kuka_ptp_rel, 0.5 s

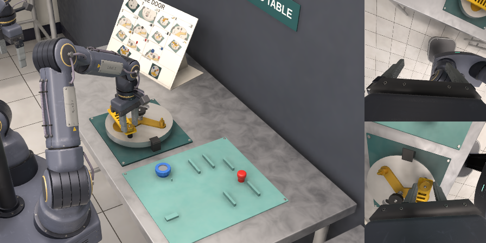R joints -66 52 -52 95 24 59 95, 433 4 89, 0 0 -100, -100 -10 0, 40. L joints -30 -28 -13 107 -26 105 13, 218 313 309, 0 0 -100, 0 -100 0, 110. Torso joints 510. Base. Camera -436 -1137 1172, 56 57 -60, 72 -70 1

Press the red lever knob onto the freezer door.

R: PTP_REL {A1 7.62, A2 -5.96, A3 -1.74, A4 -0.37, A5 -5.07, A6 1.38, A7 -14.94}
L: PTP_REL {A1 -0.01, A2 0.04, A3 0.07, A4 -0.09, A5 0.03, A6 0.08, A7 0.04}
